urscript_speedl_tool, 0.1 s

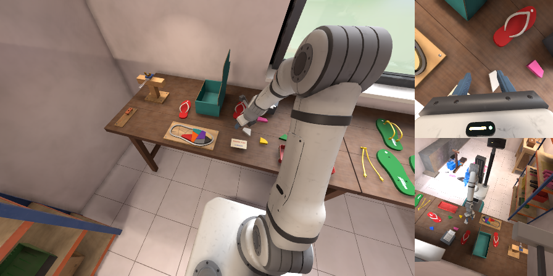R 191 608 554, -9 92 38, 85 -13 52, 60. Base. Camera 685, 0 80 60, 100 0 0

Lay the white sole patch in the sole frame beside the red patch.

speedl(in_tool([-0.069, 0.111, 0.025, 0.39, 0.20, -0.19]), a=5)
rq_move(117)
set_base([0.000, 0.000, 0.00])
